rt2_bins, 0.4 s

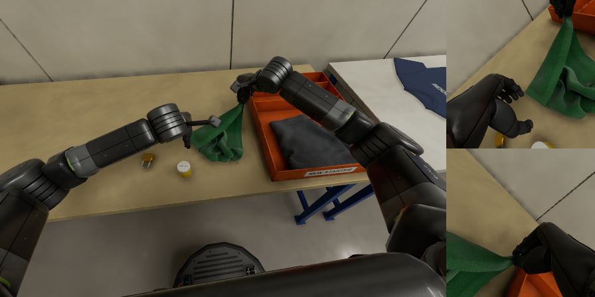R 622 -160 139, 16 4 -99, 96 24 17, 0, tips 11 37 125, 22 51 126, 1 53 127, -13 47 122, -28 48 109. L 486 49 110, 6 0 -100, -100 3 -6, 50, tips 15 -15 124, 21 -79 126, 4 -79 125, -13 -79 122, -27 -82 109. Base. Head -8 52. Camera 83 -11 586, 58 -9 -81, -14 -99 0

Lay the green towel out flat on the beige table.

0 131 125 125 128 127 130 255 128 128 128 128 128 128 128 128 128 128 128 128 128 128 128 132 123 123 128 128 130 123 128 128 128 128 128 128 128 128 128 128 128 128 128 128 128 128 128 128 128 128
